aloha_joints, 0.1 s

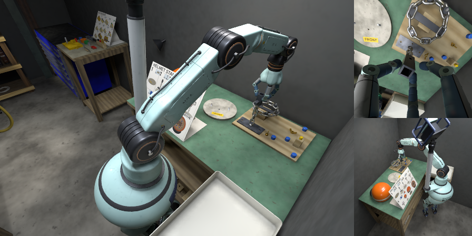R joints -38 42 60 -3 74 82, 496 389 217, 0 0 -100, 73 -69 0, 32, tips 0 -36 146, 21 12 146, -11 6 147. Torso joints 310. Base. Camera 144 -386 738, -7 75 -66, 100 9 -1
[-0.670, 0.737, 1.049, -0.055, 1.283, 1.439, 0.23, 0.000, -0.036, 0.146, 0.021, 0.012, 0.146, -0.011, 0.006, 0.147, 0.310, 0.000, 0.000, 0.000]

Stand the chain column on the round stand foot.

[-0.670, 0.737, 1.049, -0.055, 1.283, 1.439, 0.21, 0.000, -0.036, 0.146, 0.021, 0.012, 0.146, -0.007, 0.004, 0.147, 0.310, 0.000, 0.000, -0.001]
